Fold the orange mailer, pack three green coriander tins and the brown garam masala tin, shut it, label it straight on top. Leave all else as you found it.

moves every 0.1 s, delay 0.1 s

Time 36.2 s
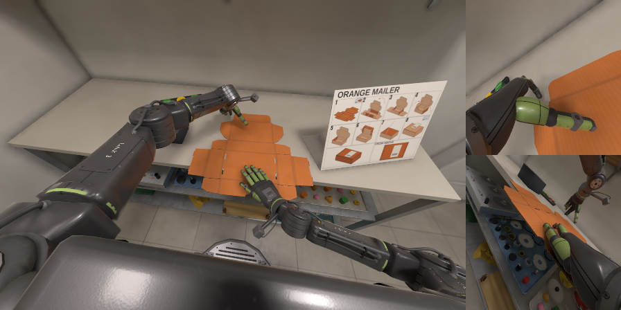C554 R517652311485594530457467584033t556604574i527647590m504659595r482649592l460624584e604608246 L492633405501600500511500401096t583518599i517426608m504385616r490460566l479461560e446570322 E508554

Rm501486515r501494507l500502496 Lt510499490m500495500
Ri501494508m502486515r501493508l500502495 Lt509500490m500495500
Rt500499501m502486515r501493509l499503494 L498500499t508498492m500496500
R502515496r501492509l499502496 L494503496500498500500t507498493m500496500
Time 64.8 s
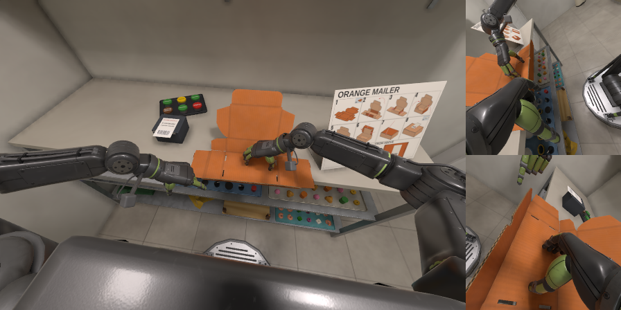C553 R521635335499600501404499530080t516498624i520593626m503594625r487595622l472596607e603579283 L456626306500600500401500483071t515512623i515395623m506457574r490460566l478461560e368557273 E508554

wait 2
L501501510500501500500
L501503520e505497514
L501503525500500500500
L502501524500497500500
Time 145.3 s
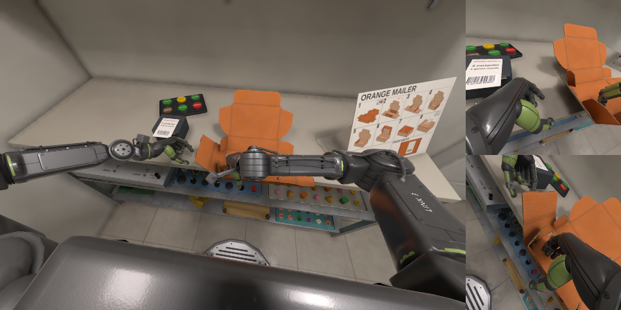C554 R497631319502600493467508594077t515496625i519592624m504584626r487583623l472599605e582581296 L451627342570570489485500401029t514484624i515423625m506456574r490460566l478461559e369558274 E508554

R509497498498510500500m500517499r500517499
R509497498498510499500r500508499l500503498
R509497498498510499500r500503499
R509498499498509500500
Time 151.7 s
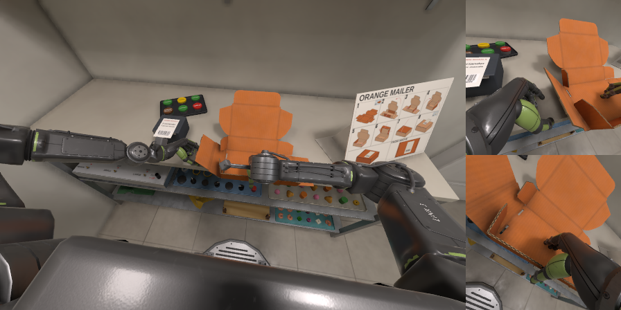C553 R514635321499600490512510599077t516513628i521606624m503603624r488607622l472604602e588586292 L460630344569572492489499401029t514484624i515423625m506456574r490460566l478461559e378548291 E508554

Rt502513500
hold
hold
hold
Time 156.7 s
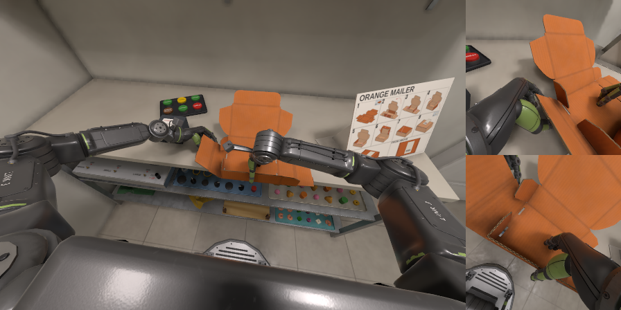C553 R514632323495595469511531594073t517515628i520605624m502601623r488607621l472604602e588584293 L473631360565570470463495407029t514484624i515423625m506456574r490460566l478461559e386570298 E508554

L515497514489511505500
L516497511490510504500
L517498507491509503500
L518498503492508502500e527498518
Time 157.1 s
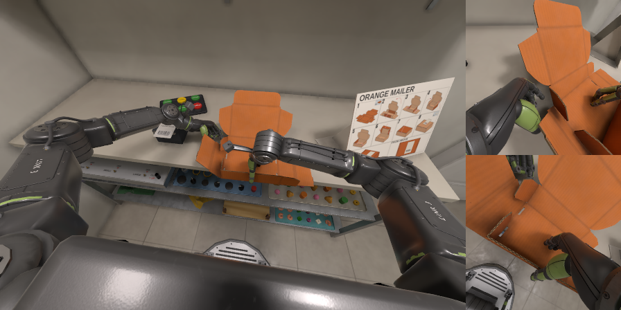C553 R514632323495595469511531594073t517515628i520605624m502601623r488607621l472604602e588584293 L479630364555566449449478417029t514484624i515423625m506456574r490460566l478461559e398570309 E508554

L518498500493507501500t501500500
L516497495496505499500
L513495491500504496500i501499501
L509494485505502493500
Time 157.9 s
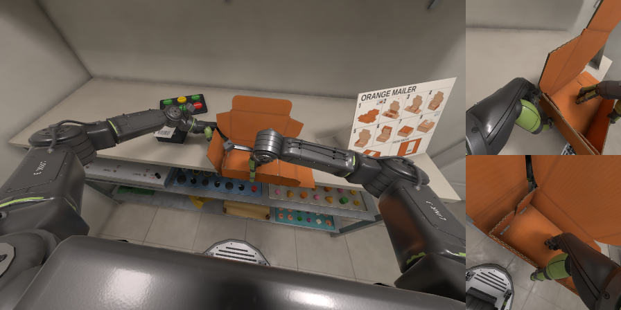C554 R515632323495595469512531594074t517516628i519606624m501602623r488607621l472604602e589583293 L485626357559561447442488420029t515484624i514422626m506456574r490460566l478461559e399573308 E508554

L507496485503488494500t502500500
L505497489501492496500t501497500i501503500m500500499
Lt501493499i501509500m500500497r500499498l500499498
Lt502490499i501513500r500500497l501500497
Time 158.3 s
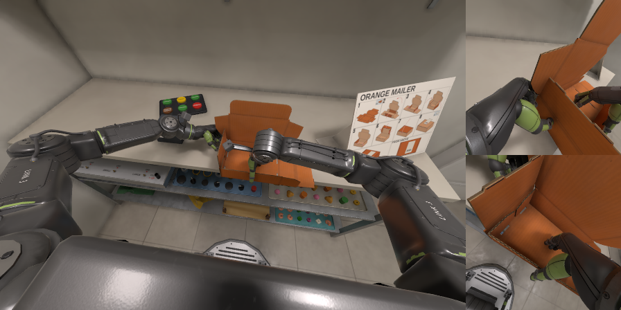C554 R514632323495595469512531594074t518515628i519606624m502602623r488607621l472604602e588583293 L487624354570558458451496413033t513483624i514413625m506456574r490460566l478461559e392574302 E508554

Lm500500497l501499497
L504500497498501499500m500500497r500500497l501499497
L504499500492502500500m500500497r500500497
L505498503486503500500
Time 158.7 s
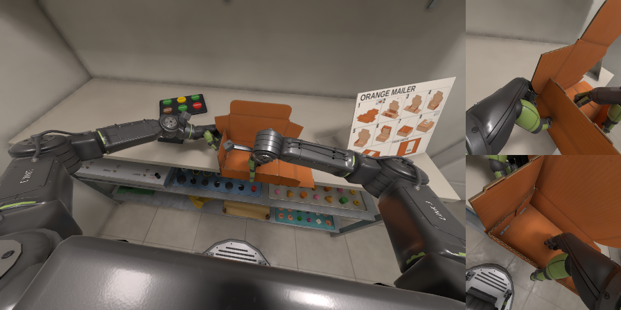C554 R514632323495595469512531594074t518515628i519606624m502602623r488607621l472604602e588583293 L487624354570557456451494413029t512480624i514414625m506456570r490460562l479460556e392574302 E508554

L506497505483504501500i502512499m500500497r500500497l500500498
L506496505482503502500
L505495504482500504500t504492499i502511499m500500497r500499497l500500498
L504495502483497506500t504495500i501507500m500500497l500499498
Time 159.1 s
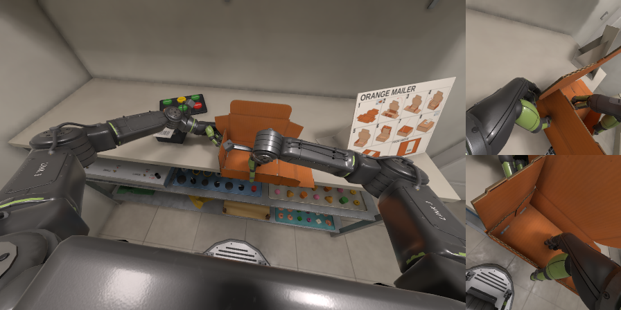C554 R514632323495595469512531594074t518515628i519606624m502602623r488607621l472604602e588583293 L488623356567546441448472419023t512477624i515421625m506456567r490460559l479460553e399574308 E508554

L504495500485494506500t503497500i500505500m500499498
L504496498488490505500t504500500i500503500m500499500r499499500l500499500
L505497496491486504500i500502500m500500502r499499502l500501502
L506497495495483503500t507502501i500501500m500501504r500500503l501501503
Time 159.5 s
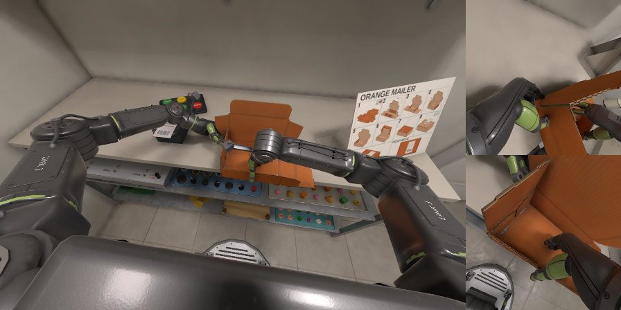C554 R514632323495595469512531594074t518515628i519606624m502602623r488607622l472604602e588583293 L488621357570539440460452422021t507475623i515422625m506455565r490459558l478459552e401570310 E508554

L506498493502483503500m500501504r500500504l501501503
L508499492508485502500t510501502i500501500m500500504r500501503l501501503
L510501491512487502500t509506502m500500503r500501503
L512503490514490502500t507508502i499500500m500500505r500501505l500501504
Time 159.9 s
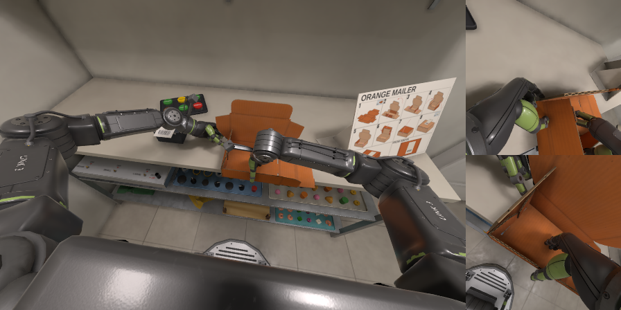C554 R515632323495595469512531594074t517516628i518606624m501602623r488607622l472604602e589583293 L488621358580545460480456412022t506477623i515423625m506456570r490459562l479460556e395564307 E508554

L513505489514494502500t508508502i500499500r500501503l500501502
L512505490508497501500t509509502r500500502l500500502
R500516494491498501500 Lt510509502r500500501l500500501
L508507495500499500500t511509502
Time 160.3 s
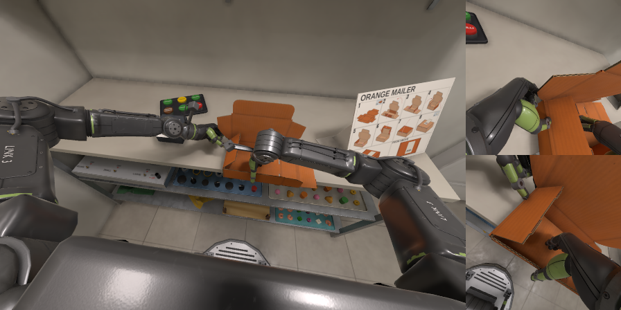C553 R515632323495595469513531594073t517515628i516607623m502601623r488607621l472604602e589583293 L490621357581552473488470405027t511481624i515422625m506456574r490460565l479461559e394555308 E508554

Lt511506501
R499516494 Li500501500
Rt501501500m501502500 L501500501500500500500
Rt501500500 Lt507502500
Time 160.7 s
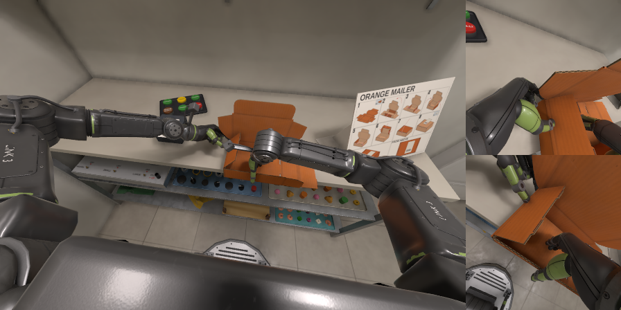C553 R515632323496595469512531594074t516515628i516608623m502600623r488607621l472604602e588583293 L490621356581552473488470406032t516487625i515422625m506456574r490460566l478461560e394554308 E508554

Lt504499500
Rt501499500i503499501m501502501
Lt502496500
Rm501501501 Lt501495500
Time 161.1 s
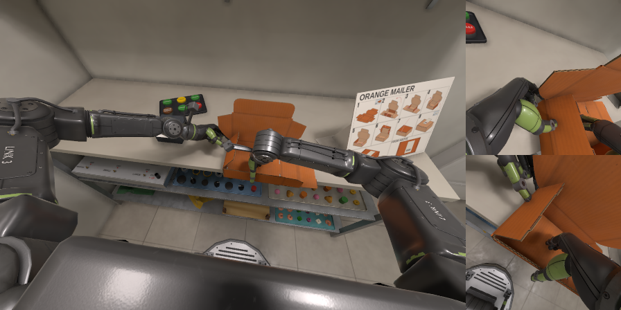C553 R515632323496595469512531594074t516515628i515608623m502600623r487607621l472604602e588583293 L489621356581552473488470406034t520489625i515423625m506456574r490460566l478461560e393555308 E508554

L504503499503498500500t500494500
L507506496507497500500t499493500
Rt501499500i502500500 L505506497506498500500t498492500e525466515
Lt497492500e513486507
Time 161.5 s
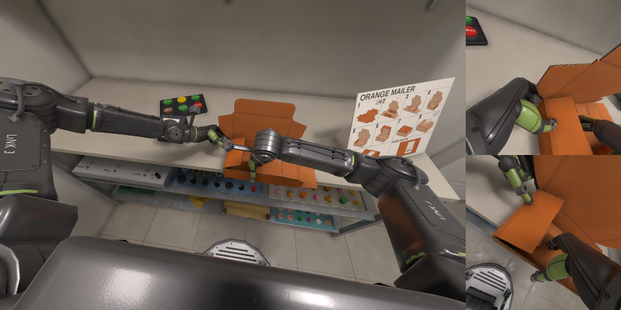C553 R515632323496595469513531594074t516514628i515607623m501599623r487607621l472604602e588583293 L491622356581554477489476404033t521487625i515422625m506456574r490460566l478461560e398547311 E508554

Rm501501501 L501505500501499500500t496492500
Lt494492500
L501504499t493491499
Lt492491499
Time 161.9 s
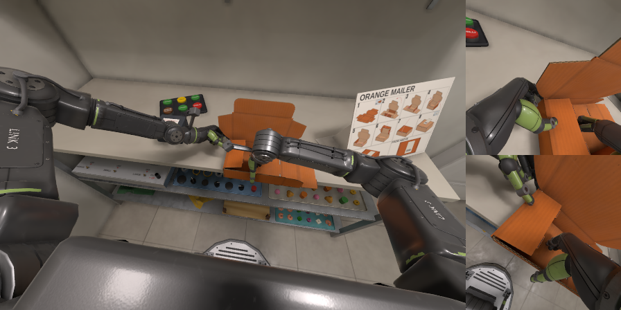C553 R515632323496595469512531594075t516513628i515606623m502599623r487606621l472604602e587583294 L490622356581554479490477403031t522486625i515423625m506456574r490460566l478461560e400544312 E508554

Lt491491499
Lt490491499
Lt489490498
Lt488490498
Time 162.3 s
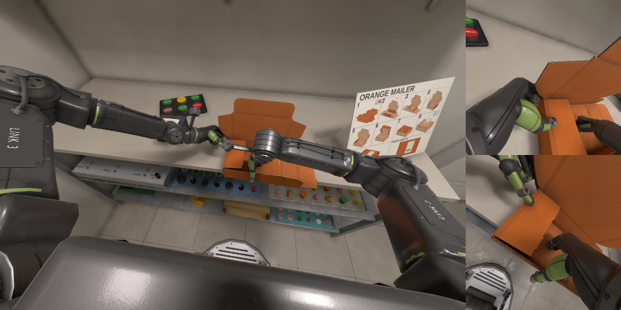C553 R514632323496595469512531594075t516513628i515607623m502599623r487606621l472604602e587583294 L491622356582554479490476403031t520486625i515422625m506456574r490460566l478461560e401543312 E508554

Lt488489498
L499504500500498500500t488489498e502498501
R499516493 L498504500501493501500e508489503
L496504501501489501500e510488504
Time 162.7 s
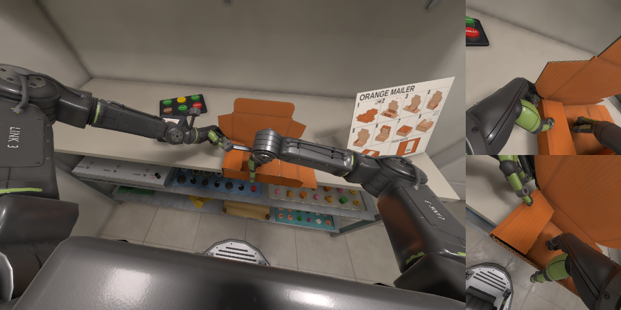C553 R514632323496595469512531594075t516513628i515607623m502599623r487606621l472604602e587583294 L491622356582553481493476403030t515484625i515422625m506456574r490460566l478461560e401543313 E508554

L494504502501485502500t492490498i500502500e506492502
L494504502501482502500i500501500e505497502
L492506501501482502500t493489497i500499500e504501502
R499517494 L493507502501488501500i500499500e502503502
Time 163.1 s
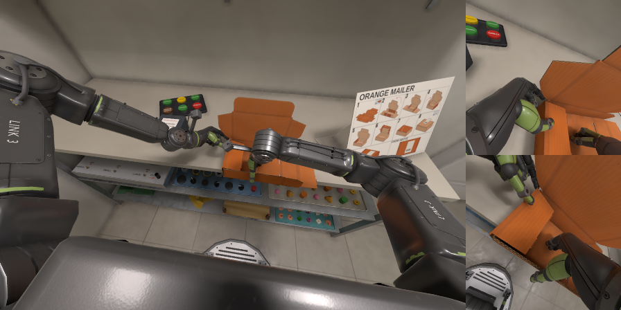C553 R514632323496595469512531594075t517513628i515607623m502599623r487606621l472604602e587583294 L489621357584555499514476404030t514485625i515424625m506456574r490460566l478461560e404538314 E508554

hold
hold
L497506502501499501500t492486498
hold
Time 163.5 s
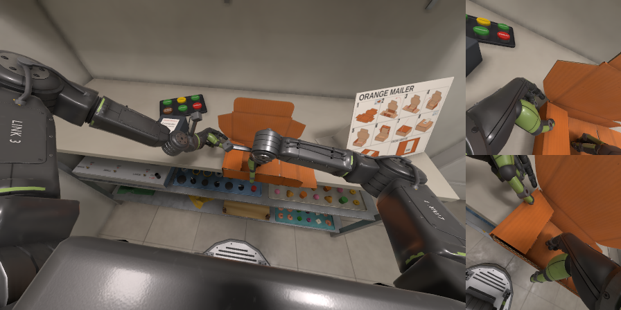C553 R514632324496595469512531594075t517513628i515607623m502599623r487606621l472604602e587583294 L488622357584555505521477405032t515486624i515423625m506456574r490460566l478461560e404539314 E508554

Lt492485498
Lt492484497
hold
Lt492484497
Lt492484497
Lt492483497
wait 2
L496506497504499496500t491483497
L496506491506500492500t491483497
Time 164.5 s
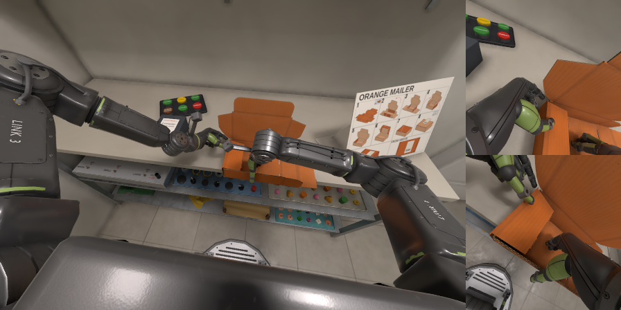C553 R514632324496595469512531594075t517513628i515607623m502599623r487606621l472604602e587583294 L488622357584554505521477405029t515484624i515423625m506456574r490460566l478461560e404539314 E508554

L495507488507500490500t491485497e472539486
Re498508497 L494506487508500491500t489490497e472541482
L494504486511500495500t488495498e477535483
L495502487515500500500t487501499e484528486
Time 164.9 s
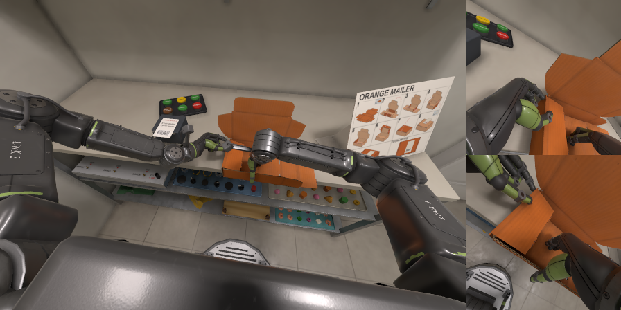C553 R514632323496595469512531594075t517512628i515606623m502599623r487606621l472604602e587583294 L488622352590542510518485403015t519470623i515423625m506456574r490460566l478461560e394552309 E508554

L496501487517500503500t486506500e488524488
L497500488517501504500t485509500e490521489
L499501489515505505500t485512501e491518489
Rt501500500i502499501 L500501491512509505500t486516501e491512489
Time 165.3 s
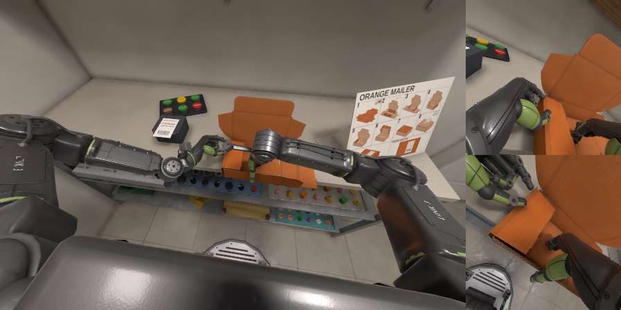C553 R514632323496595470512531594075t517512628i515606623m502599623r487606621l472604602e587583294 L487620348589541519517510402012t516467621i515423625m506456574r490460566l478461560e389562304 E508554

L502502493507513505500t486520501e491503491
Rt501499500 L503503494504516506500t488521501e495498495
R500518494i502499501 L504504494503518506500t488522501
L505505494502518506500t489523501
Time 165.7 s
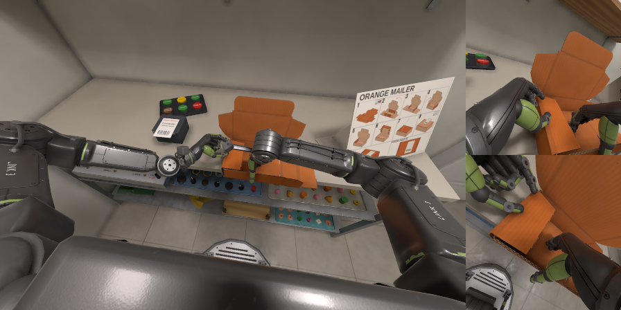C553 R514632323496595470512531594076t517511628i514607623m501599623r487606622l472604602e587584294 L489619346588546507496522403017t514472622i515423625m506456574r490460566l478461560e386563301 E508554

R500517494 L505505494501518507500t489524500
L506505495502518507500t489525500e500498501
L506505496502517508500t489525499e507492508
L506506496502517508500t489523499
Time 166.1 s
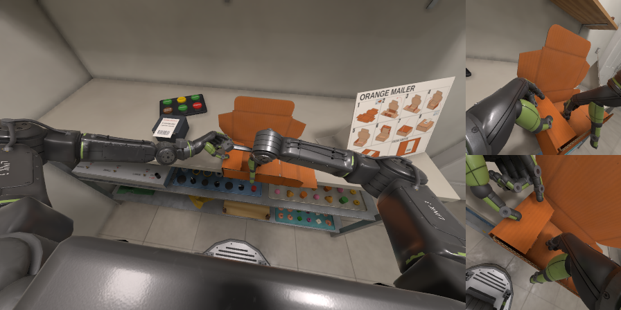C553 R514632323496595470512531594077t517511628i514606623m501599623r487606622l472604602e587583294 L491618344583554486469524408025t514480623i515423625m506456574r490460566l478461560e386562301 E508554

L506507495502517509500t489521499
L505507494503516510500e524470520
L504506495504510512500e512482509
L502506495505503514500t488517498e499496499
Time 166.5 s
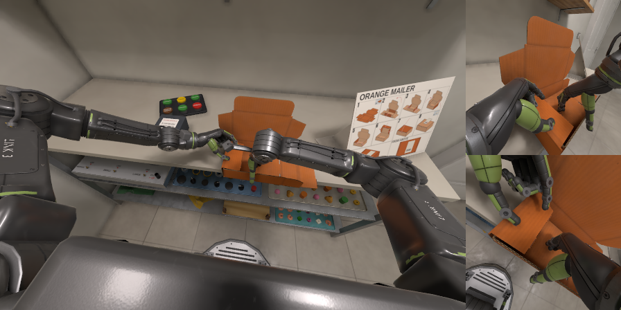C553 R514632323496595470511531594077t517511628i515606623m502598623r487606622l472604602e587583293 L494618342570565472447522418031t516486625i515423625m506456574r490460566l478461560e394549309 E508554

L501506495507499515500
L501506495507496516500t487514498
L499506496507494516500t487513498
L497506498508493516500t488512498
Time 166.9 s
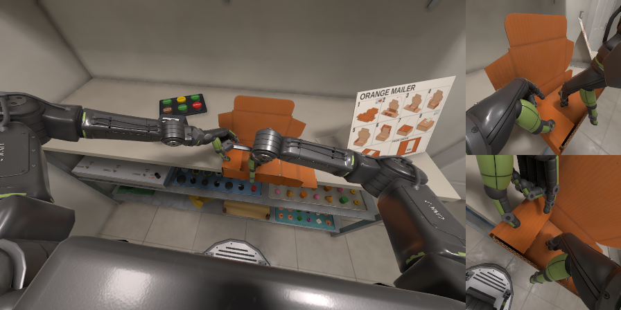C553 R514631323496595470512531594077t517511628i515606623m502599623r487606621l472604602e587583294 L495617342555581480445517418033t515488625i515423625m506456574r490460566l478461560e392551307 E508554

L497506499509493516500t488510498
L498505500508494514500t487510498
L497506500505496508500t487508498
L496506500502499503500t487506498
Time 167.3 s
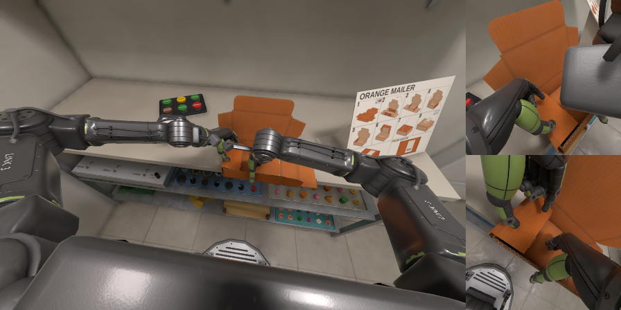C553 R514631324496595470511531594077t517511628i515607623m502599623r487606621l472604602e587583294 L494617342538592494450515415035t516490624i515423625m506456574r490460566l478461560e391560307 E508554

Rt501499500 L496507500t487504498
Lt487503498
Lt488501499
Rm500501501 Lt488499499
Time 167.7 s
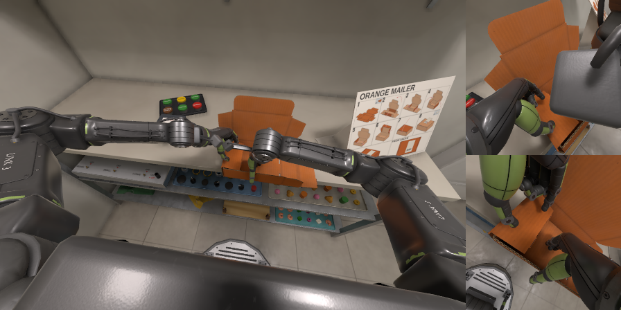C553 R514631324496595469511531594078t517510628i515607623m502599623r487606621l472604602e587583294 L494617342537593494451514414035t514490623i515423625m506456574r490460566l478461560e392560307 E508554

Rt500499500 Lt489498499
L497508501499500501500t490497499
L496508503493500504500t490496499
L495507504487500506500t490496500
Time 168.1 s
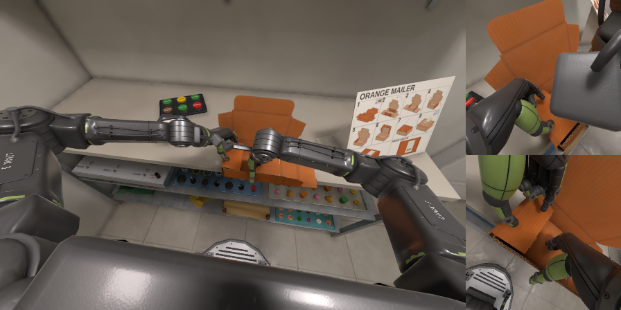C553 R514631324496595469511531594079t517509628i515607623m502599623r487606621l472604602e587583294 L494617342536593492451511414032t514487623i515423625m506456574r490460566l478461560e392560307 E508554

L494505505484500507500t490496500
L494504504483500507500t492496500
L495503504483499507500t496496499
L495503502485501507500t507500501
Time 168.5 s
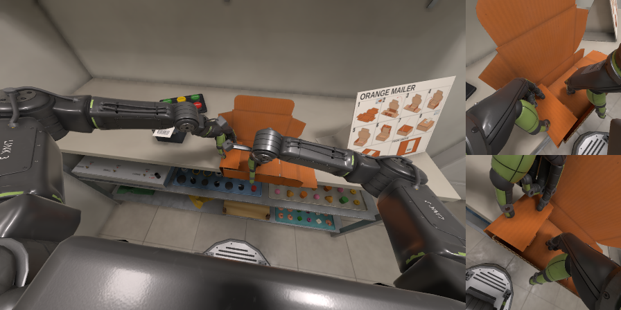C553 R514631323496595469511531594080t517508628i515607623m502599623r487606621l472604602e587583294 L492617342527592470451486414028t505483624i517422626m506456574r490460566l478461560e397552311 E508554

L495504501491506508500t510501501
L495505500497512508500
L496506500501515508500i498502500
L496506499503516508500t502500500i497502500e511496506
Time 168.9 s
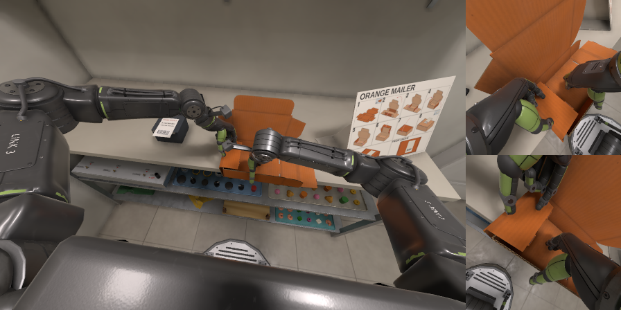C553 R514631323496595470511531594079t517508628i515606623m502599623r487606621l472604602e587583294 L491617343513591460444474421029t514483624i517421626m506456574r490460566l478461560e402550314 E508554

L496506498504516508500i497502500e510494505
L496506499504516507500i497503500
L495506499505517507500
L495506499505517507500
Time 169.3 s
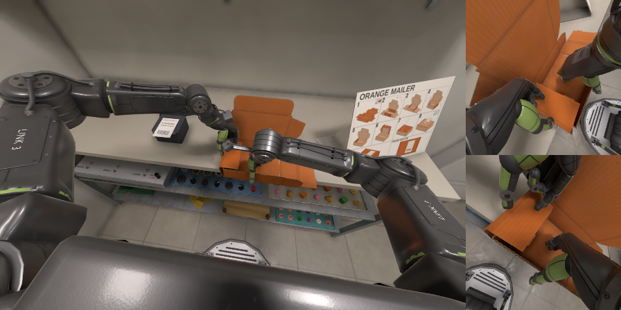C553 R514632323496595470511531595079t517508628i515606623m502599623r487606621l472604602e587583294 L490617343496594467429474435029t515483624i515422625m506456574r490460566l478461560e406548316 E508554

L496507499505516507500
L495507498505515505500
L494509497507510497500
L493511497509506490500
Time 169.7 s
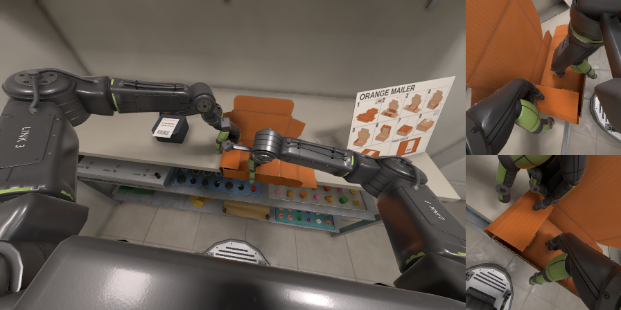C553 R514632323496595470511531594079t517508628i515606623m502598623r487606621l472604602e587583294 L489617344484596479417475450028t515483624i514423625m507456574r490460566l478461560e408547317 E508554

L492511496509504487500i500501500
L493512496509503486500
L495512496509504486500e476513484
L499513494508506489500i501501500
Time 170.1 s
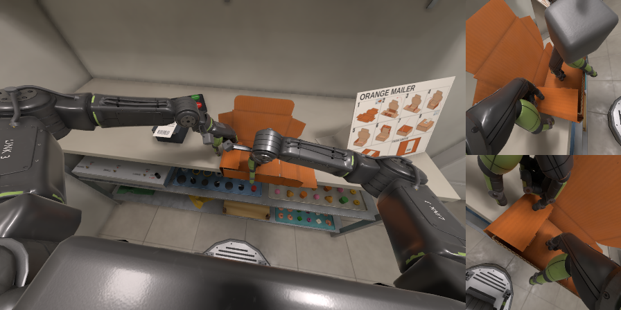C553 R514632324496595470511531594079t517508628i515606623m502599623r487606621l472604602e587583294 L488619344504600495412501452028t515483624i514423625m507456574r490460566l478461560e398552312 E508554

L506513492504510495500
L511514491500514501500
L511513492499517505500i502501500
L508511494500518507500
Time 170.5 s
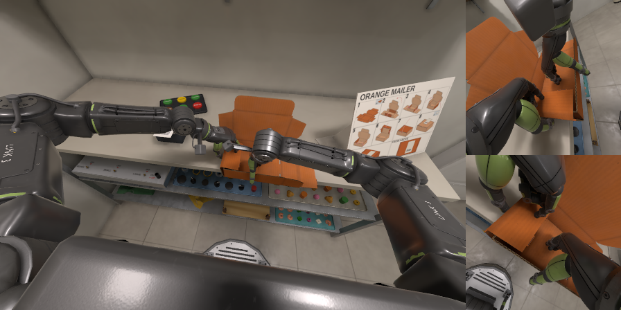C553 R514632324496595469512531594079t517508628i514606623m501599623r487606622l472604602e588583294 L491622342510599501406510467030t514485624i514423625m507456574r490460566l478461560e396555310 E508554

L507509495500518506500
L505506496500516505500
L503503498500509503500t501497500i501502501
L501501499
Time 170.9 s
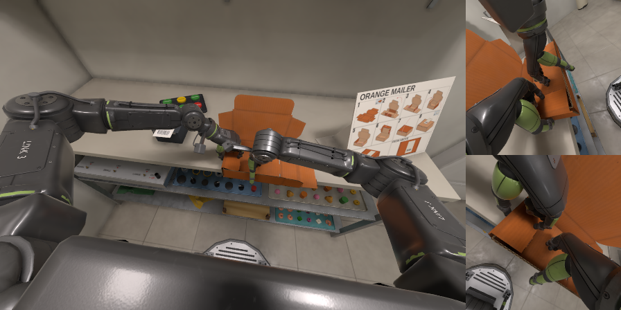C553 R514632323496595470511531594079t517508628i514606623m501598623r487606622l472604602e587583293 L493624340502600501400502491030t515485624i515423625m507456574r490460566l478461560e401556313 E508554

hold
hold
L500501500500505504500t501499500i500501500
L500503500500511508500e514495508
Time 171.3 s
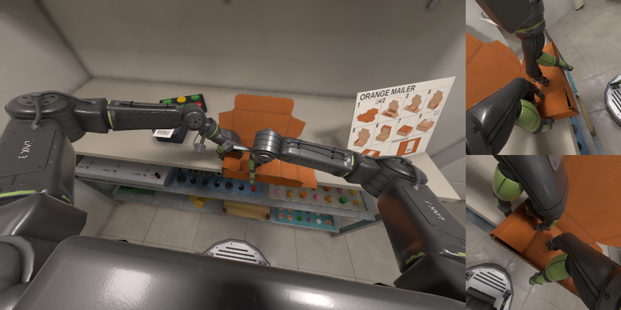C553 R514632323496595470511531594079t517508628i514606623m501598623r487606622l472604602e587583293 L493625339501600501400501492029t515484624i516423626m507456574r490460566l478461560e402556314 E508554

L500503501500513509500
L499504501500512510500t500501500i500501499
L498505501501510512500i500500499
L498505501502507513500
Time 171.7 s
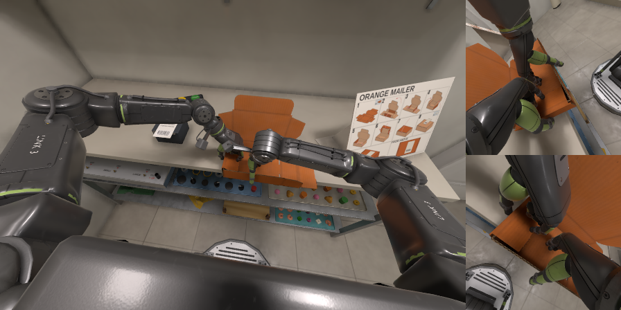C553 R514632323496595470511531594079t517508628i514606623m502598623r487605622l472604602e587584293 L492626340487599502401487510029t515484624i515422625m507456574r490460566l478461560e408555317 E508554

L498506501502504514500
L498506500502501514500
L499504501501500510500
hold
